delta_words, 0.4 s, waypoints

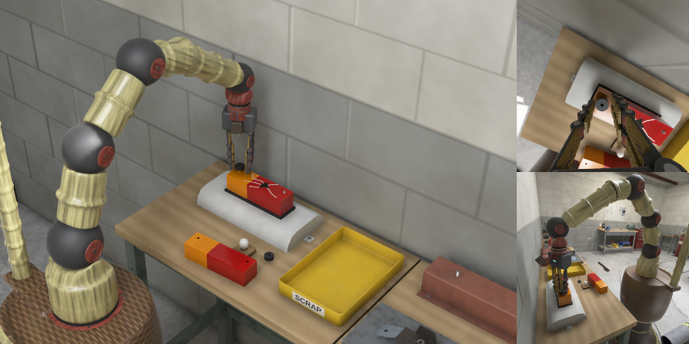R -54 1323 1930, 0 100 0, 98 0 -17, 34. Camera 1460, 0 57 82, 100 0 0

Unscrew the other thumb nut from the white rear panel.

R left 1 tipaway 0 close 34
